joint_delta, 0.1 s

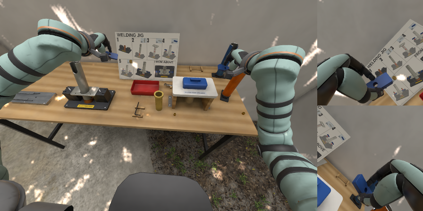R joints 46 32 -2 124 56 -116 66, 558 -233 1091, 46 0 -89, 89 -1 46, 10, tips 13 23 104, 13 54 105, 5 38 52. L joints 63 72 -31 122 67 -91 86, 565 245 1131, 47 1 -88, -88 0 -47, 11, tips 14 -22 105, 14 -53 105, 6 -38 53. Torso joints 236. Base. Head 5 45. Camera 143 6 1353, 61 6 -79, 8 -100 -1

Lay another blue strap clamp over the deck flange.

R500500500500500499500490t501516495i502486496m500500500 L500500500500500500500489t501484496i502515495m500500500 B500563500 E499501
